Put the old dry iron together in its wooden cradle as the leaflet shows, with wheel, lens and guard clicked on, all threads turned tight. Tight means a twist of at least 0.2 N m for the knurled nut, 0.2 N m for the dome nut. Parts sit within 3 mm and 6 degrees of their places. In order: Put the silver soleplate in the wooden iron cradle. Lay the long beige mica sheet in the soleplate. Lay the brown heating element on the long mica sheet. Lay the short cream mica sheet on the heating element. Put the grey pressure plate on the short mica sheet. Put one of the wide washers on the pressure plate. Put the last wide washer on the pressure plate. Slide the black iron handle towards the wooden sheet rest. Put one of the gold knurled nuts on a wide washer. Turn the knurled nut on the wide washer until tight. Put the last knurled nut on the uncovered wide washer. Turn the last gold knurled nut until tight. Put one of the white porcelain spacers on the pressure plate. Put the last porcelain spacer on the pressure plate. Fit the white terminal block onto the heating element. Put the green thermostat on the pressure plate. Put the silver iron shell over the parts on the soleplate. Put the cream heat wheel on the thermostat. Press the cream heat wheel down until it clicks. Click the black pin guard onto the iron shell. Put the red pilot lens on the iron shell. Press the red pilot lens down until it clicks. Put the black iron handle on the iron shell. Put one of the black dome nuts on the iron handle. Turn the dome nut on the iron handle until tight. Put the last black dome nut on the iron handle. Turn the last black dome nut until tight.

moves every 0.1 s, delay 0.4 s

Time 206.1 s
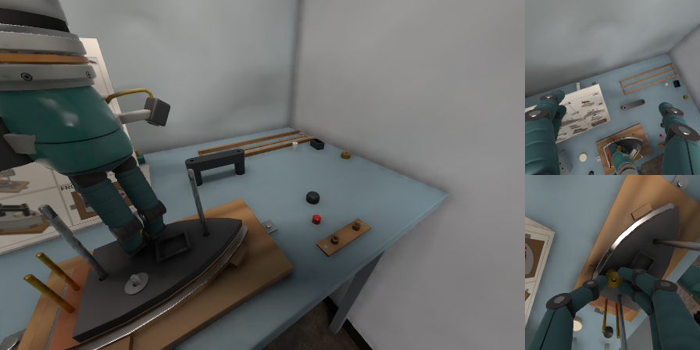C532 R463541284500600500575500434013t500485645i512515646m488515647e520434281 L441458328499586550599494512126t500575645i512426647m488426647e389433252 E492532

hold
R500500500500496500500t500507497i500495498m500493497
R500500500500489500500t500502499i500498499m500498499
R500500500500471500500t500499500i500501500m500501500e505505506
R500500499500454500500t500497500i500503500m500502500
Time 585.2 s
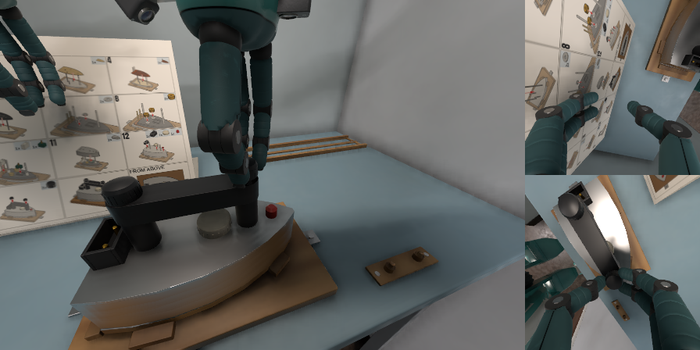C532 R496520287500600500535500594015t500483645i512516646m488515647e562427290 L429511311500600500548500412040t500530646i512473646m488472647e383444251 E492532

R500500501500552499500
R501500502500553499500
R501500502500553500500e489485489
R501500501500552500500
R501499501500552500500
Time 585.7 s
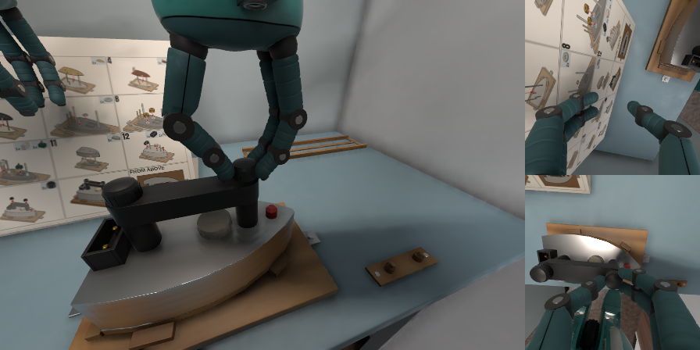C532 R496520287499600500598501522015t500483645i512515646m488515647e558421286 L429511311500600500548500412040t500530646i512473646m488472647e383444251 E492532

R501500502500553500500
R501500501500553500500e485484485
R502499501500552500500
R502499501500552500500
R501499501500552500500
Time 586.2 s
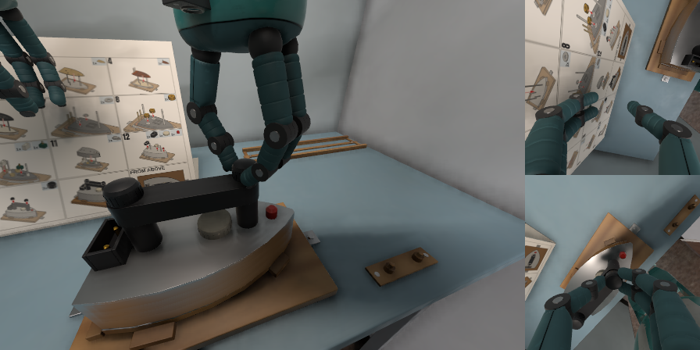C532 R496521287500600500572501430015t500483645i512515646m488515647e552413280 L429511311500600500548500412040t500530646i512473646m488472647e383444251 E492532

R501499501500553500500e490494491
R501499501499553500500e498500499
R501499500499553500500e502499500
R501499500500549500500e500499499
R500500500500530500500
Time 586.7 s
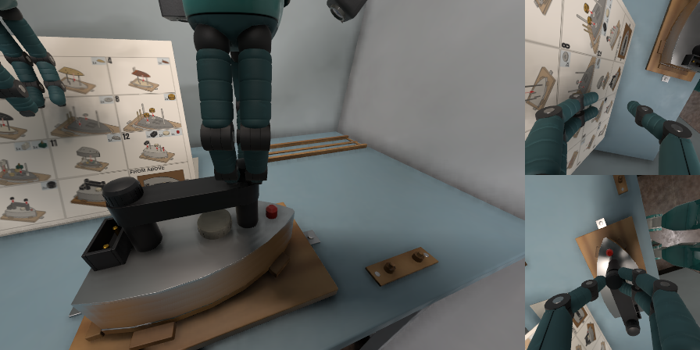C532 R497520287500600501481501402015t500484645i512516646m488516647e544407272 L429511311500600500548500412040t500530646i512473646m488472647e383444251 E492532

R500499501500510500500
hold
R500499501500500500500
R500500500
hold
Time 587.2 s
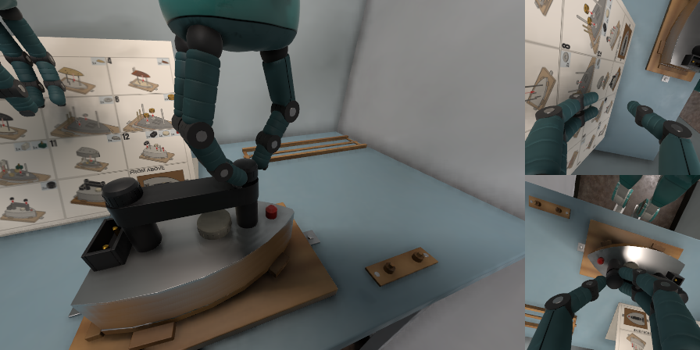C532 R497521287500600500418500443015t500484645i512516647m488516647e544407272 L429511311500600500548500412040t500530646i512473646m488472647e383445251 E492532

hold
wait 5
Rt500508497
R500500501500496500500t500504499i500496499m500495499
R500499501500489500500t500499500i500501500m500501500
R500499501500472500500t500498500i500502500m500502500
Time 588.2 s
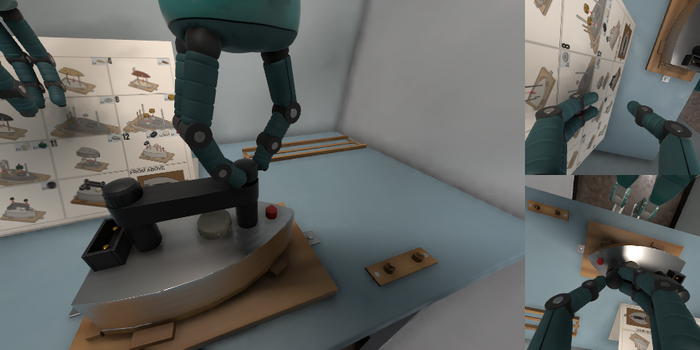C532 R497521287500600500418500443015t500484645i512516646m488516647e544407272 L429511311500600500548500412040t500530646i512473646m488472647e383444251 E492532

R500500501500455500500t500497500i500503500m500503500
R500500500500447500500m500503500
R500500499500446500500
R499500499500445500500
R499501499500445500500
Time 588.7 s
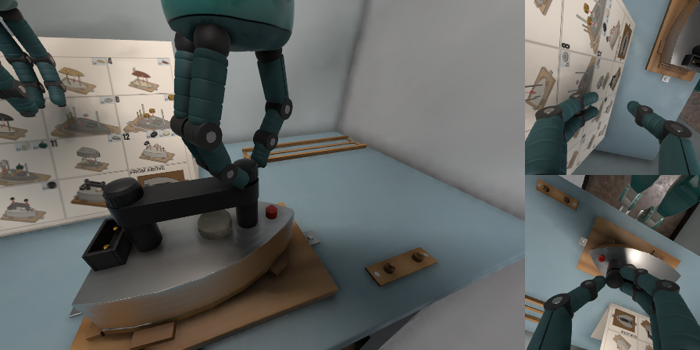C532 R497520287500600500447500415020t500482645i512520647m488518647e548409276 L429511311500600500548500412040t500530646i512473646m488472647e383444251 E492532

R499501500500445500500m500501500
R499500499500446500500t500499500m500501499e511515511
R499500499500446500500
R500500499500445500500e509512508
R500500499500445501500t500499500
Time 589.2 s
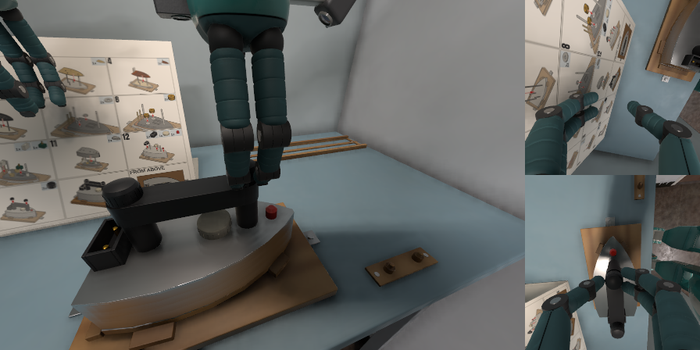C532 R496521287500600500546500411023t500480645i512520647m488520647e556418284 L429511311500600500548500412040t500530646i512473646m488472647e383444251 E492532

R499500499500446501500
R500501499500445500500e506513507
R500500499500446500500
R500499499500445500500
R501500499500445500500e505511505
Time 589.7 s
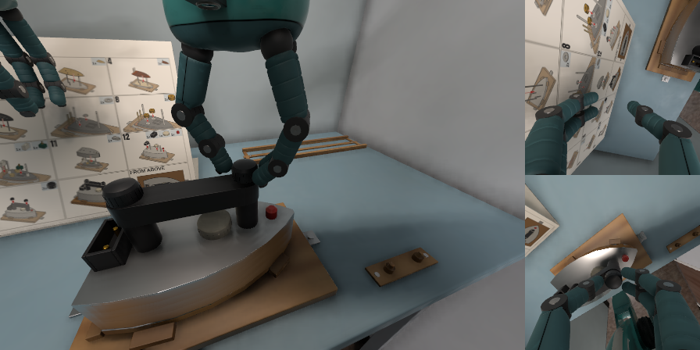C532 R496521287499600500600501494024t500479645i512520647m488521647e561426289 L429511311500600500548500412040t500530646i512473646m488472647e383445251 E492532

R501501500500445501500
R500500499500446501500
R500500499500446500500e503509504
R501500500500445500500
R501500500500445500500
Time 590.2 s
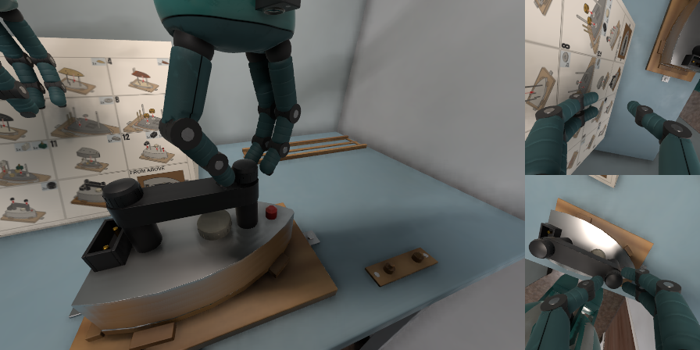C532 R496521287500600500556500583025t500479645i512520647m488521647e565433292 L429511311500600500548500412040t500530646i512473646m488472647e383445251 E492532

R501500500500445501500e503508503
R500500500500446501500
R500500500500446500500
R500500501500445500500e502508502
R500500501500449500500
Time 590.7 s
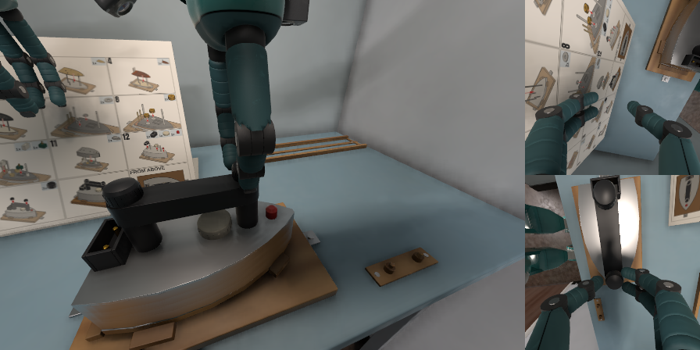C532 R497520287500600500458500591025t500479645i512520647m488521647e567438294 L429511311500600500548500412040t500530646i512473646m488472647e383444251 E492532

R500500500500468500500
R500501500500489500500
hold
hold
R501500500t500504500i500495500m500496500
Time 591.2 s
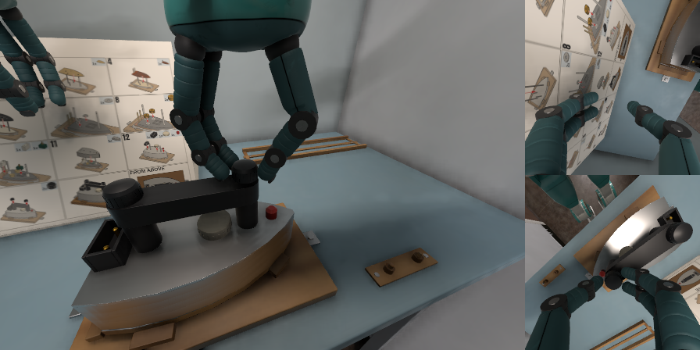C532 R497521287501600500403501524025t500479645i512520647m488521647e568442295 L429511311500600500548500412040t500530646i512473646m488472647e383445251 E492532

R501500501500501501500t500505500m500495500
R500500501500504501500i500494500
R500500500500511500500i500499500m500495500
R500500500500528499500t500501500i500498499m500499500
R500500499500545499500t500505498i500495498m500497499e497491498
R500500499500553500500t500509496i500492497m500494497
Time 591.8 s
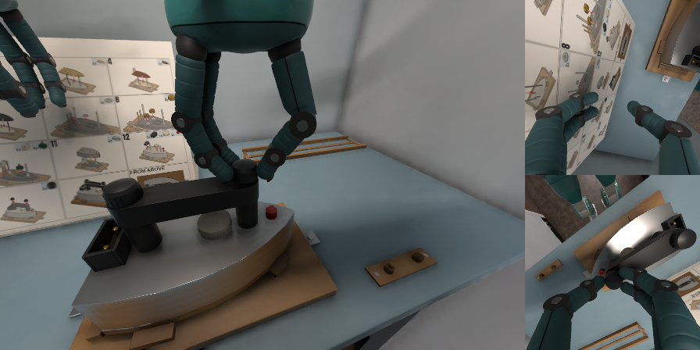C532 R497521287500600500403500526018t500482646i512517647m488517647e568442295 L429511311500600500548500412040t500530646i512473646m488472647e383445251 E492532

R500500500500554500500t500512496i500490497m500492497e497490497
R500500500500555500500t500511496
R499500500500555499500
R499499500500555499500e495489496
R500500501500555500500t500508497i500492497m500494498
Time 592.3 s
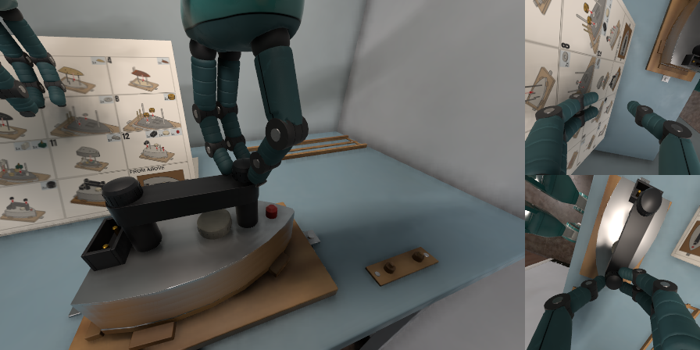C532 R497520287500600500450500587016t500483645i512516647m488516646e567438294 L429511311500600500548500412040t500530646i512473646m488472647e383444251 E492532

R500500501500554500500t500507498i500494498m500495499e496488495
R500500501500555500500
R500499501500555499500t500509497i500493498m500495498
R500500501500555500500t500509497i500494498e494488494
R500500501500555500500t500508497m500496498
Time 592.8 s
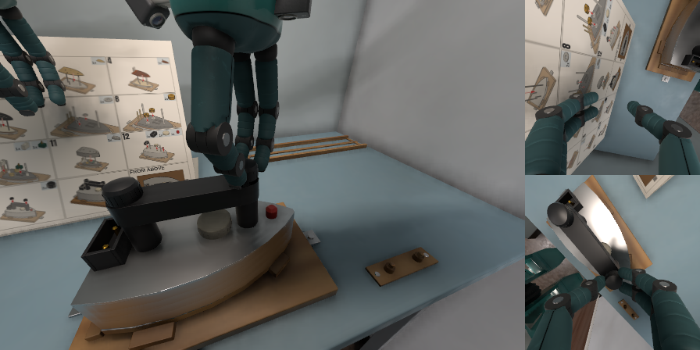C532 R496521287500600500549500587016t500483645i512516647m488516646e565433292 L429511311500600500548500412040t500530646i512473646m488472647e383444251 E492532

R500499501500554500500t500509497
R500500501500555500500t500510496i500493498m500495498e493487493
R500499501500555499500t500508497i500494498m500496498
R501499501499555499500
R501500501500554500500m500495498e492485491
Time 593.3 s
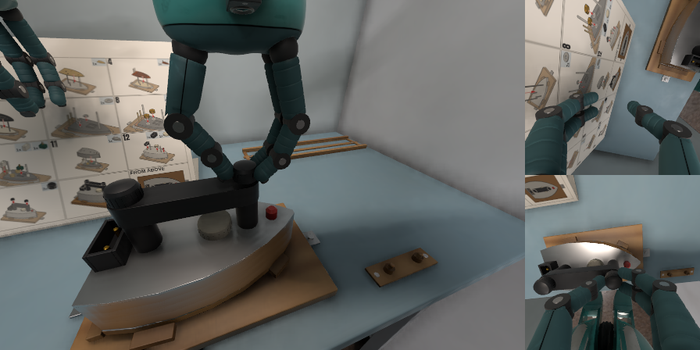C532 R496521287500600500600500502016t500482646i512516647m488516646e562427289 L429511311500600500548500412040t500530646i512473646m488472647e384445251 E492532

R501499501500554500500
R501499501500555500500
R501499501500555500500
R501499501500554500500t500508497i500493497m500493498e488484487
R501499501500555500500t500509497i500492497
